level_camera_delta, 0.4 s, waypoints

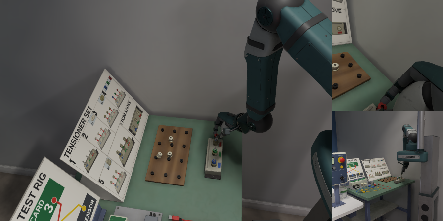R 140 867 639, -33 94 -7, -21 0 98, 3, tips 16 34 124, 16 58 126, 7 44 65. Camera 1824, -5 75 66, 100 6 0

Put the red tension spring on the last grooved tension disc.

R499504500500500500497t501505499i501495499m500500501
